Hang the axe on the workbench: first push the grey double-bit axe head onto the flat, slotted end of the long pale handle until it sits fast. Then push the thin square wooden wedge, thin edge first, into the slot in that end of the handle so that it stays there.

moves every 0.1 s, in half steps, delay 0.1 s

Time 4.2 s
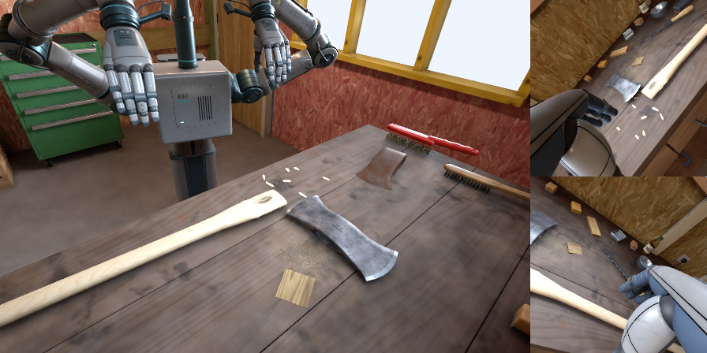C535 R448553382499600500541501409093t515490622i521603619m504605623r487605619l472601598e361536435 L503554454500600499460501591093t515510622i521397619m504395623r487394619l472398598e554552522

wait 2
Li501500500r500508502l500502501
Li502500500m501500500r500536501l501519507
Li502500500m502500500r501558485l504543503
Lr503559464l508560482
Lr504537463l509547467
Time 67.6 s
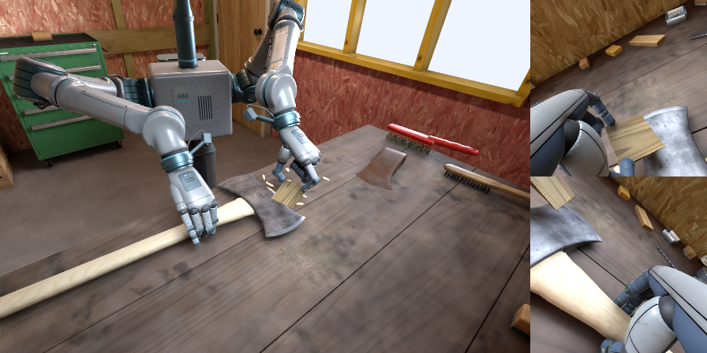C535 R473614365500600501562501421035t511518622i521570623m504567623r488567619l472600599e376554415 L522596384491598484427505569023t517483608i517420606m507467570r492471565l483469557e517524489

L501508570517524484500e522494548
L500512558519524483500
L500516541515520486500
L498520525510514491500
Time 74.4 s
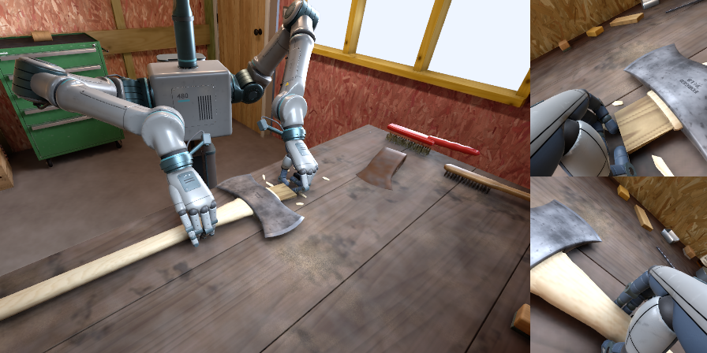C535 R472614364500600501562501421035t510518622i521569623m504567623r488567619l472600599e376554415 L523615402479597484440500580004t516469604i518435604m506464587r492469578l482468570e530526503

R505498503 L490496492
R507498504 L490492492
R510498506 L487490491i500499501
R510498508 L487494489t503501500
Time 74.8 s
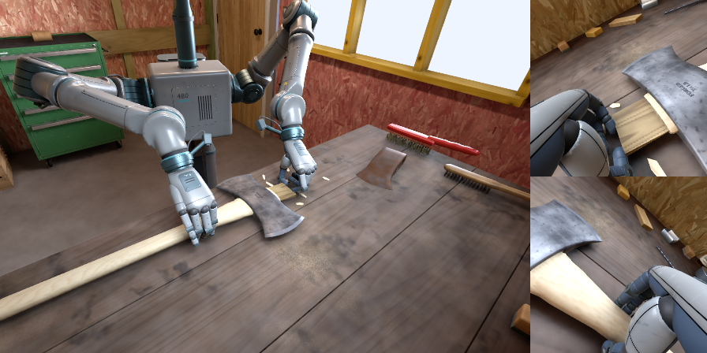C535 R472614364499600501561501421035t510518622i521569623m504567623r488567619l472600599e376554415 L522615401479597484440500580005t515470604i518435605m506464587r492469578l482468571e529526502

R513498509 L487498489500498500500t504501500
R515498511 L485498489500490500500t504501501
R515498513e503506497 L483496488500486500500t505501501
R515498513t511542483i500475493m501488496r500494498 L483496488498504500500
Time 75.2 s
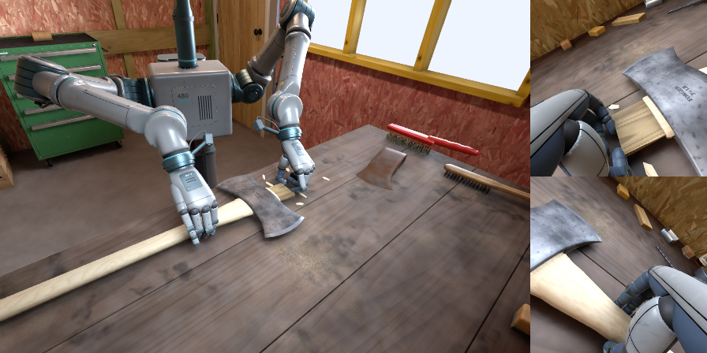C535 R473614364499600500561501421035t508518621i520569623m503567623r488567620l472600599e377553415 L521614401481597484436500576005t514470603i518435605m506464587r492469578l482468571e527524501

R516498515 L484496485498520500500t508501501
R518498516 L485496487499504502500
R518498516 L483496490500484502500t508501501i500499501e471486480
L481494488500498500500e493498489
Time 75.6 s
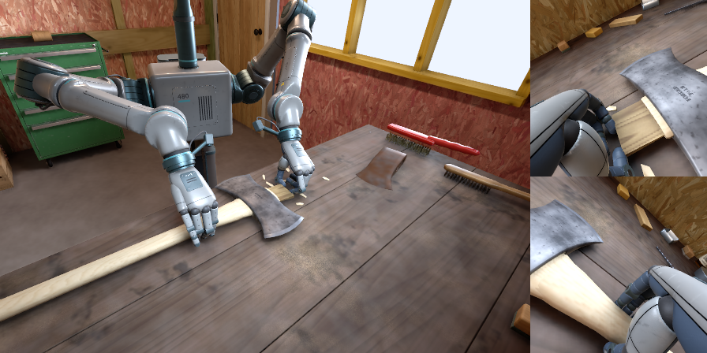C535 R473614364499600500561501421036t507517621i519569623m503567623r487567619l472600599e376554415 L521615400479596484437500577005t515470604i518435605m506464587r492469578l482468571e527525500

L485494487498520500500e527516502
L489496488498506500500t509501501e502504493
R518498516 L487498491500484500500e462482480
R516498517 L484496492500492500500
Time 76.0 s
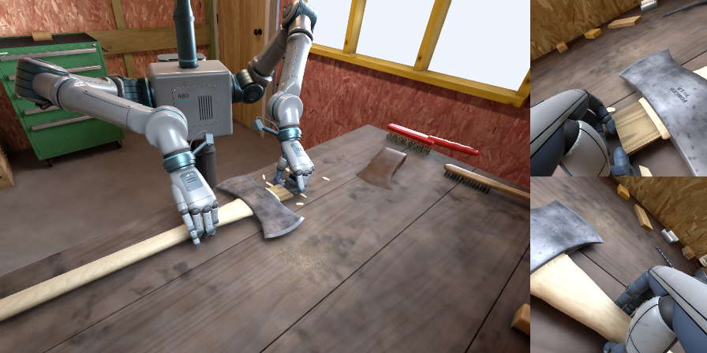C535 R473614364499600500561501421036t507517621i519569623m503567623r487567619l472600599e376554415 L520614399480596483437500578005t516470604i518435605m506464587r492469578l482468571e528525500

L485496491500510500500t510500501
L489498490500512500500
hold
hold
